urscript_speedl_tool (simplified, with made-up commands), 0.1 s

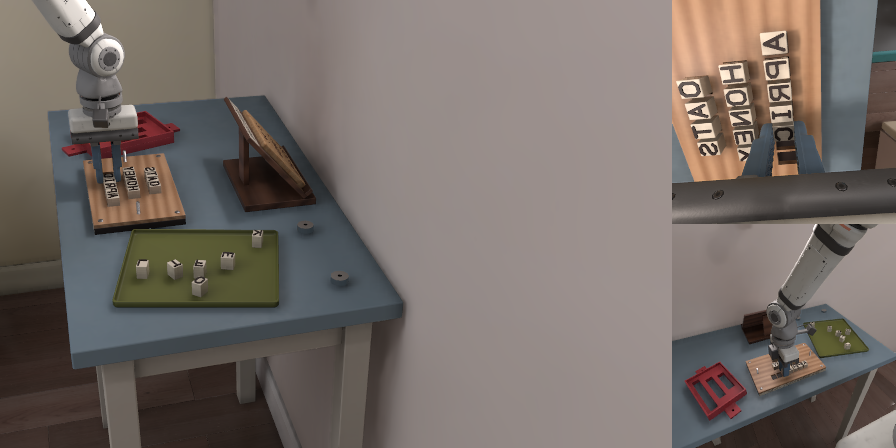R -372 700 1376, 0 100 0, -95 0 -31, 19. Base. Camera 1596, 2 49 87, 100 -5 0

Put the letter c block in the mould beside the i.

speedl(in_tool([0.000, 0.000, 0.000, 0.00, 0.00, 0.00]), a=5)
rq_move(177)
set_base([0.000, 0.000, 0.00])
